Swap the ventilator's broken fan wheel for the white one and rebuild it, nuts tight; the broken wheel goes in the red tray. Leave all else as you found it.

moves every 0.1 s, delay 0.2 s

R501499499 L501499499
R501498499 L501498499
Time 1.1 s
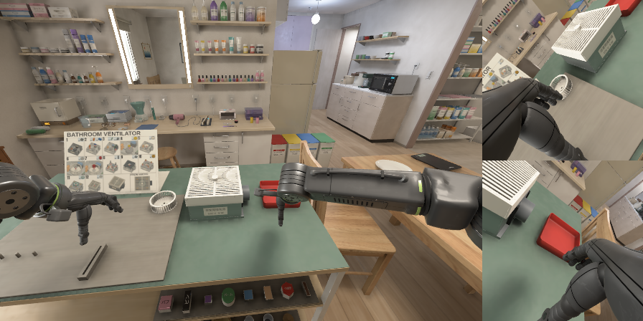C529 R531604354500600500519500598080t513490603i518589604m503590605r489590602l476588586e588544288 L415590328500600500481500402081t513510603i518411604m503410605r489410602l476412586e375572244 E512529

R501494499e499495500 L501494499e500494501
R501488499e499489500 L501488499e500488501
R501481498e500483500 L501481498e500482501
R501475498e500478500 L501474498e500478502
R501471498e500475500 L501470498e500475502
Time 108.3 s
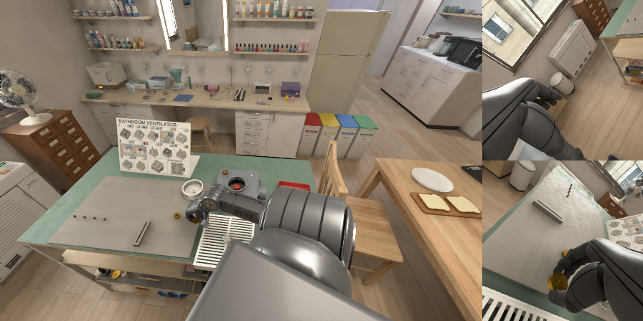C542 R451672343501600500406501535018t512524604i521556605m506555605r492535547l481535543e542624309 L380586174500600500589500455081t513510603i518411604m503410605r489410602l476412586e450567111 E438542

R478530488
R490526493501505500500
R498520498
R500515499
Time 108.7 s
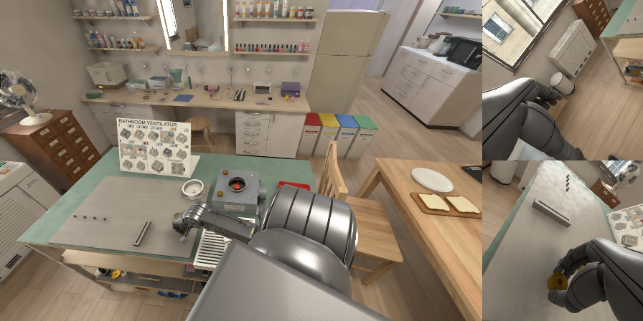C542 R442681339500600499411501545018t512524604i521556605m506555605r492535547l481535543e532629302 L380587174500600500589500455081t513510603i518411604m503410605r489410602l476412586e450567111 E438542

R501509500t505528488i497486495r500501499
hold
hold
hold
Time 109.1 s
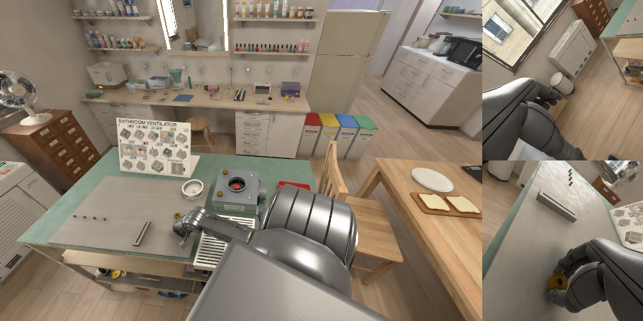C542 R441686338501600500411501546019t514524604i520556605m506555605r492536547l481535543e530630300 L380586174500600500589500455081t513510603i518411604m503410605r489410602l476412586e450567111 E438542

hold
Rt501515496i499492498m499494498
Rt499500500i500499500m500500501
Rt500499500i500501500m500501500
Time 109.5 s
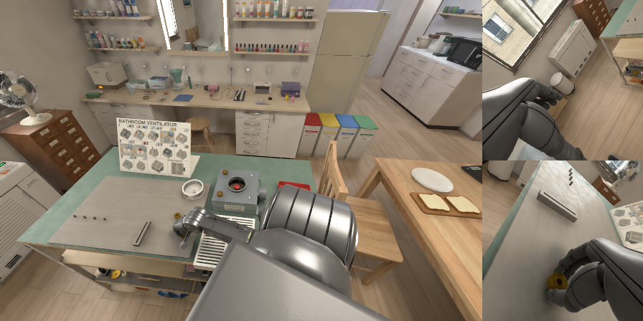C542 R441686338501600500411501546019t514524604i520556605m506555605r492536547l481535543e530630300 L380586174500600500589500455081t513510603i518411604m503410605r489410602l476412586e450567111 E438542

Rt500499500i500502500m501502500
Rt500499499i500502499m500502499
Rt500498500i500503500m500503500
Rt499491500i500508500m500508500r500499503l500499503
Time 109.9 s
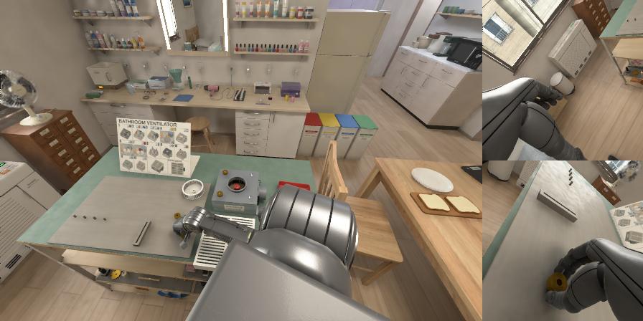C542 R441686338501600500411501546023t514521605i520558605m506557605r492536547l481535543e530630300 L380587174500600500589500455081t513510603i518411604m503410605r489410602l476412586e450567111 E438542

Rt499493500i500506500m500506500
Ri500503500r500498506l501498505
Rr500499504l500500503
Rm499501500r500500502
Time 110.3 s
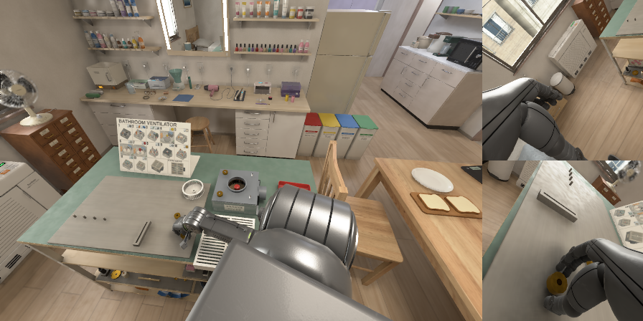C542 R441686338501600500411501546037t513514604i520565605m506564605r492535550l482534546e530630300 L380587174500600500589500455081t513510603i518411604m503410605r489410602l476412586e450567111 E438542

Rr500500502l500500501
Rr500500503l501499502
Rl501499502
hold
hold
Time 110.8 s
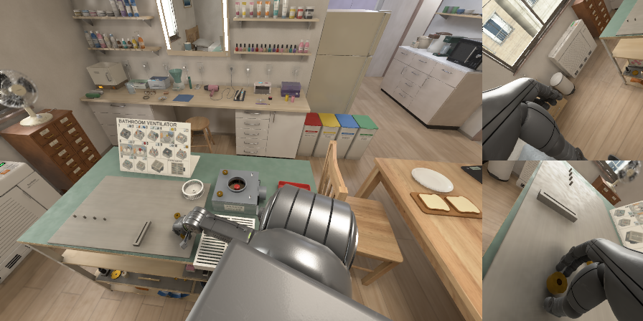C542 R441686338501600500411501546038t513514604i520564605m505565605r492534555l482533549e530630300 L380587174500600500589500455081t513510603i518411604m503410605r489410602l476412586e450567111 E438542

hold
R501492500
R501485500
R502477501500501500500
R504472503500503500500
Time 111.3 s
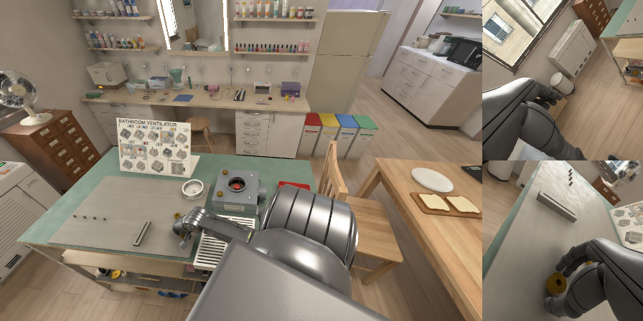C542 R441684338501600500411501546038t513514604i520564605m505565605r492534555l482533550e530630300 L380587174500600500589500455081t513510603i518411604m503410605r489410602l476412586e450567111 E438542

R509470509500508500500
R514470515500514500500
R519473520500519500500
R522476523500521500500
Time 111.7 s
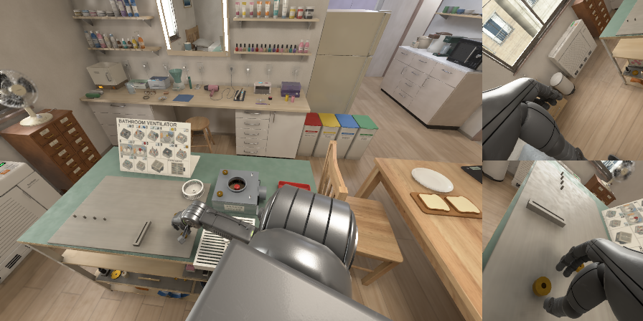C542 R443676340500600500414500551038t513514604i520564605m505565605r492534555l482533550e532630300 L380586174500600500589500455081t513510603i518411604m503410605r489410602l476412586e450567111 E438542

R523478524500523500500
R524480524500523500500
R524480524500524500500
R524480524500524500500
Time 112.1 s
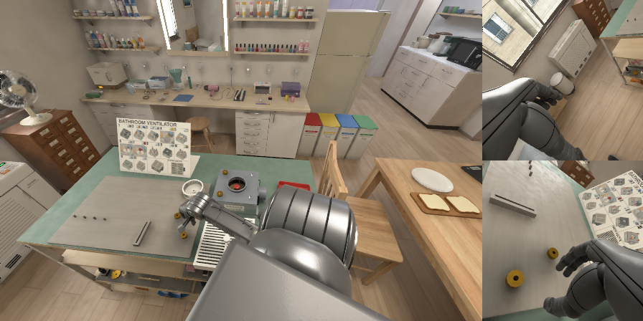C542 R449668347500600500428500569038t513514604i520564605m505565605r492534555l482533550e533630298 L380586174500600500589500455081t513510603i518411604m503410605r489410602l476412586e450567111 E438542

R524480524501524500500
R524481525501524500500
R525483525501523500500
R525485526500523500500
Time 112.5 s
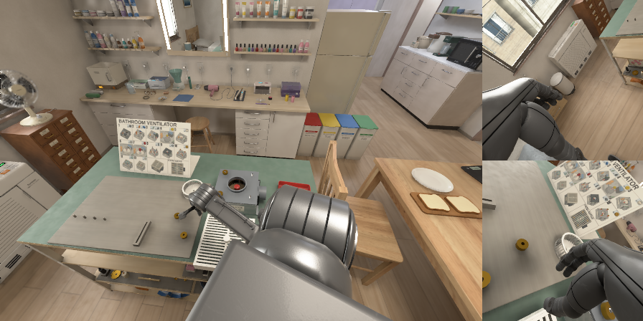C542 R456662355500600500449500586038t513514604i520564605m505565605r492534555l482533550e532631296 L380586174500600500589500455081t513510603i518411604m503410605r489410602l476412586e450567111 E438542

R526488527500524499500
R526490528500524499500e476504493
R526492528500524500500e461505483
R526494527500523500500e453504480
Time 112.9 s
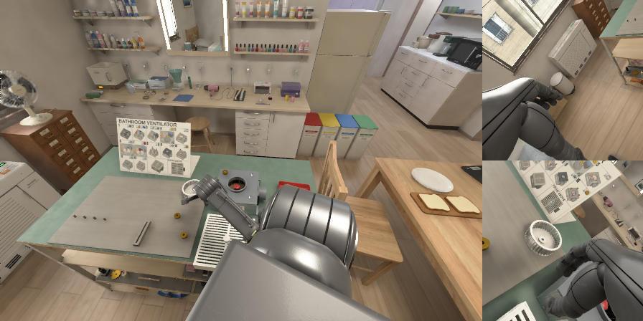C542 R464657363499600500473500596038t513514604i520564605m505565605r492534555l482533550e529631295 L380586174500600500589500455081t513510603i518411604m503410605r489410602l476412586e450567111 E438542

R524496523500521499500e456501485
R521497520500518499500e464499492
R517498516500514499500e474498496
R512498512500510499500e482498499
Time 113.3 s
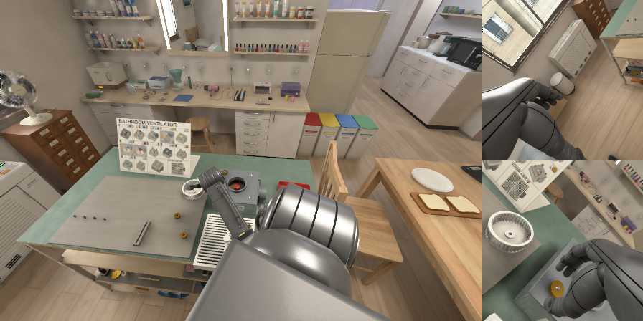C542 R473655373499600500501500600038t513514604i520564605m505565605r492534555l482533550e514632290 L380587174500600500589500455081t513510603i518411604m503410605r489410602l476412586e450567112 E438542

Re489499499
R504499503
hold
R502500500501501500500
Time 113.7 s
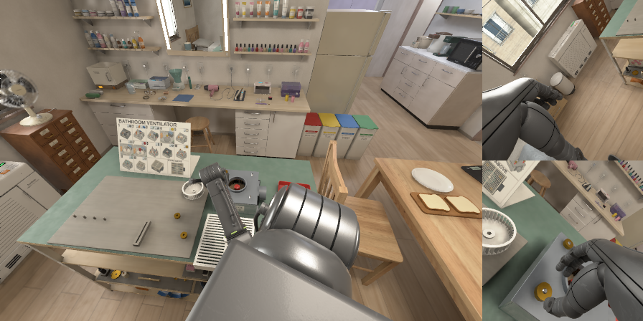C542 R475654376500600499509501600038t513514604i520564605m505565605r492534555l482533550e509632290 L380586174500600500589500455081t513510603i518411604m503410605r489410602l476412586e450567111 E438542

hold
hold
hold
R501507501
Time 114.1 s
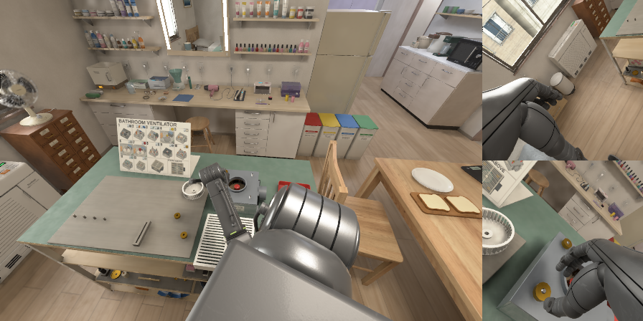C542 R476654376500600500510500599038t513514604i520564605m505565605r492534555l482533550e509632289 L380586174500600500589500455081t513510603i518411604m503410605r489410602l476412586e450567111 E438542

R502515501
R502522501
R502525501
R501524500
R501520500
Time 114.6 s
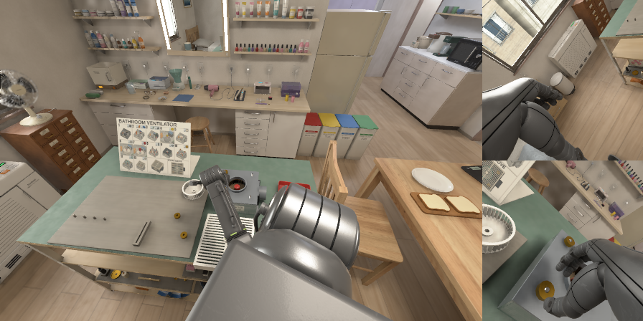C542 R476658376500600500510500599038t513514604i520564605m505565605r492534555l482533550e510632289 L380586174500600500589500455081t513510603i518411604m503410605r489410602l476412586e450567111 E438542

R501513500
hold
hold
hold
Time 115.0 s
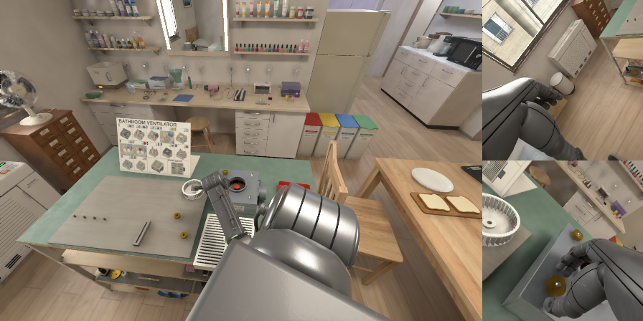C542 R476665376500600500510500599038t513514604i520564605m505565605r492534555l482533550e510632288 L380586174500600500589500455081t513510603i518411604m503410605r489410602l476412586e450567111 E438542

hold
R501500500500499500500t500505500i500496500m500496500
hold
R501500500500498500500i500496500m500496500
Rt500504500i500496500m500496500
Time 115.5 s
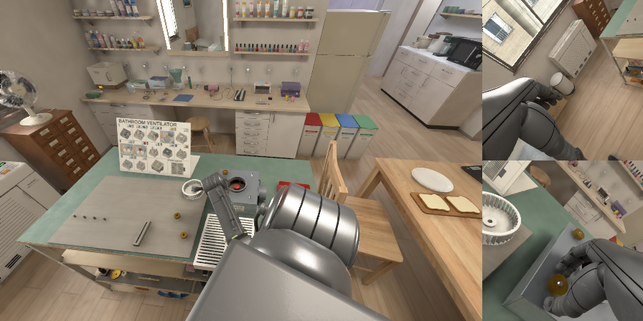C542 R476666376500600500510500600032t513517604i520562605m505562605r492534555l482533550e511632288 L380586174500600500589500455081t513510603i518411604m503410605r489410602l476412586e450567111 E438542

R502500500500498500500t500504500i500496500m500496500
R502500500500497500500i500496500m500496500
R501499500500492500500t499499500i500496500m500496500
R501499501500486500500i500496500m500496500
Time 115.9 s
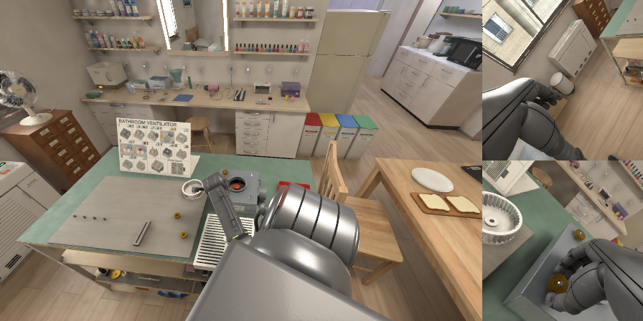C542 R476666376500600500508500600025t513520604i520557605m505558605r492534555l482533550e511632288 L380586174500600500589500455081t513510603i518411604m503410605r489410602l476412586e450567111 E438542

R501499501500472500500t499501500i499500500m501500500e542499516
R502500501500459501500t501515497i499495499m500495498r500500499l500500499e570493532
R502500500499450501500t503528491i498489496m500489495r500500497l500500498
R502500499499446501500t504535485i498484494m499485493e572478544
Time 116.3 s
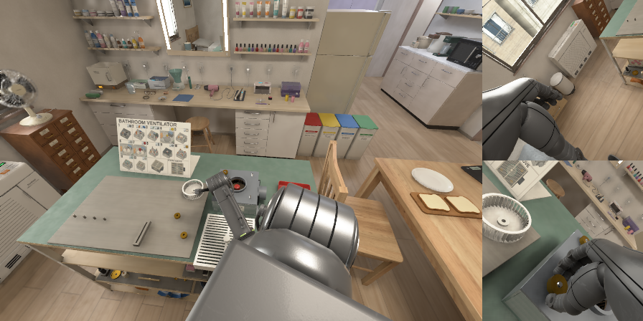C542 R476665376501600501488499599023t512519605i520555605m505556605r492534555l482533550e516633289 L380586174500600500589500454081t513510603i518411604m503410605r489410602l476412586e450567111 E438542

R502500499499445501500l501500498
R501500500499444501500t502533485i497482494m499484493r500500498l501501498
R501499500499444501500r500500498e536467547
R502499501499447501500i497482493r500500498l500500498
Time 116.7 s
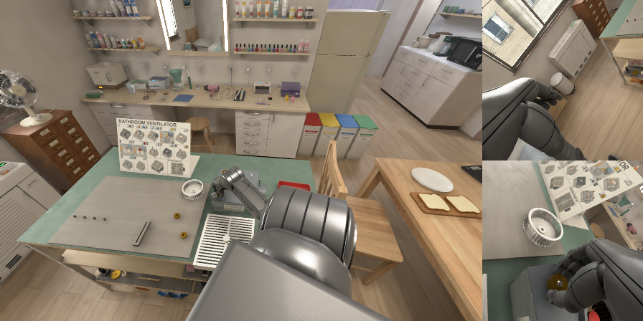C542 R475666376501600500428500570018t514523604i520554605m504554604r492534552l483533547e543625306 L380586174500600500589500454081t513510603i518411604m503410605r489410602l476412586e449567111 E438542

R502499501500462501500
R502499501500479501500t501532485r500500498l500500498
hold
hold
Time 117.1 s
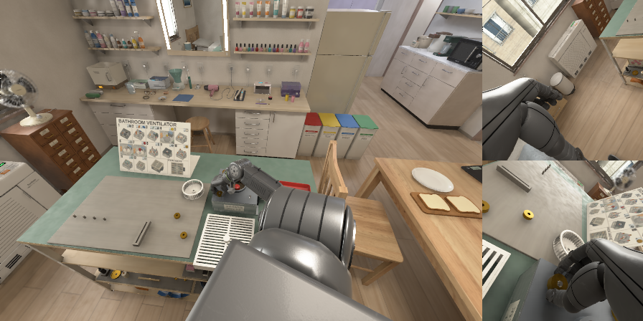C542 R476665376500600500405500531018t515523604i519555605m503553604r492534550l482533545e548617316 L380586174500600500589500455081t513510603i518411604m503410605r489410602l476412586e450567111 E438542

Rt498529487i499484494m502487494r499501498l500501499
Rt496525490i499486495m502489495
Rt498513496i499493498m501494498r500500499
Rt501500500i499500500m499499500r501499501l500499501
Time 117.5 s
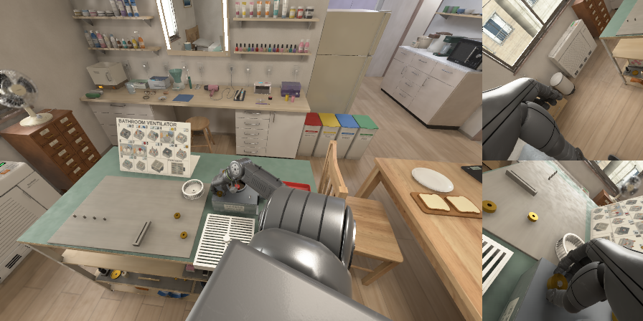C542 R476665376500600500404500527018t515523604i520554605m504554605r492535548l482534544e549616318 L380586174500600500589500455081t513510603i518411604m503410605r489410602l476412586e450567111 E438542

Rt502500500i499501500m499500500
Rt501499500i499501500m499501500
Rt501499500i499502500
Rt500498500i499502500m499502500
Rt499494500i499506500m500506500r500500502l500500501
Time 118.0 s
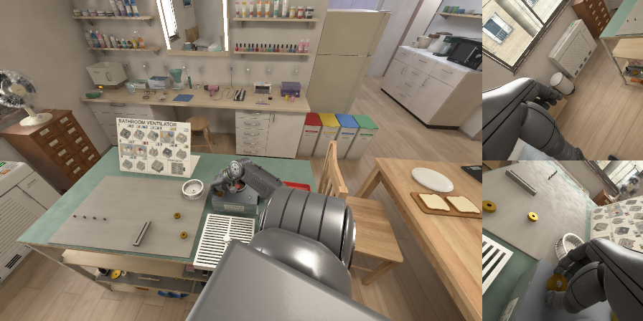C542 R476665376500600500404500527023t515521605i520558606m503556605r492534549l482533545e549616318 L380586174500600500589500455081t513510603i518411604m503410605r489410602l476412586e450567111 E438542

Rt498496500i500505500m501505500
Ri501503500m502504500r499500504l500501503
Ri501500500l500500503
R500499497t499500500r499500503
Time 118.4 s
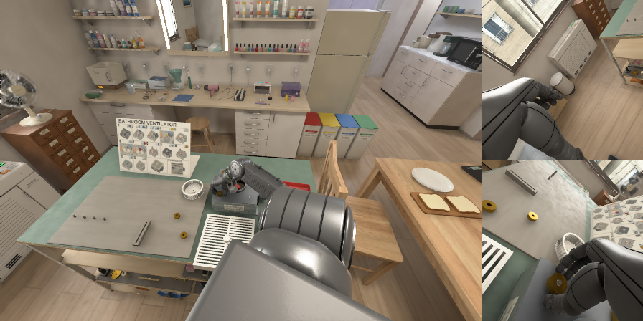C542 R476665376500600500404500527033t514516605i519563606m503561605r492534551l482533545e549616318 L380586174500600500589500455081t513510603i518411604m503410605r489410602l476412586e449567111 E438542

R499499494m501501500r500500502
R494499492r500500502l500500501
R487499493l500500501
R487499498
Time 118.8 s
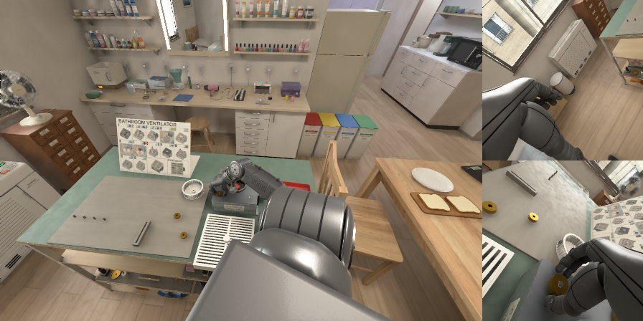C542 R476665375500600500404500527033t513516605i520562606m505562605r492534554l482533548e549616317 L380586174500600500589500455081t513510603i518411604m503410605r489410602l476412586e449567111 E438542

R494500507l501500501
R501500515
R504500521
R508500519t495505499
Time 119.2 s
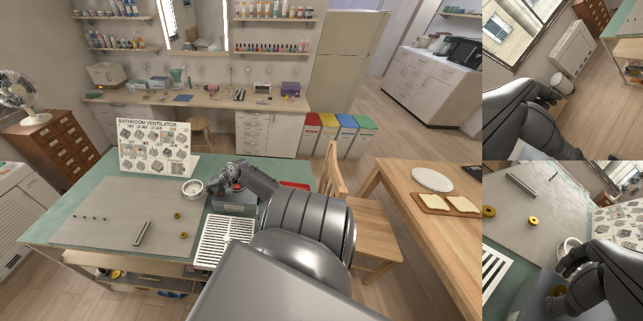C542 R472665376500600500404500527037t517513605i520562606m505562605r492534555l482533550e546617319 L380586174500600500589500455081t513510603i518411604m503410605r489410602l476412586e449567112 E438542

R514500514t493508499
R519500505t494509499
R522499498t498504500
R517499491t501500500
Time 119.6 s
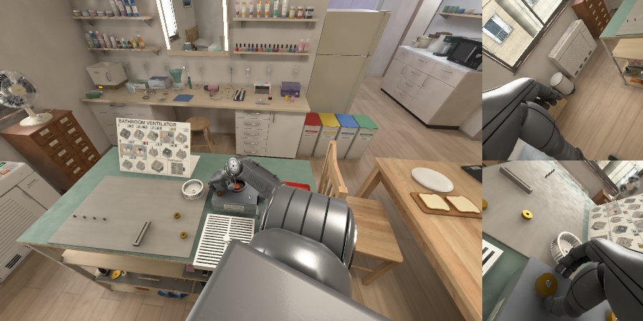C542 R475665380500600500404500527033t512516604i520562606m505562605r492534555l482533550e546616321 L380586174500600500589500455081t513510603i518411604m503410605r489410602l476412586e449567111 E438542

R508499484t502498500
R499500478
R496500473
R493500476i501492499
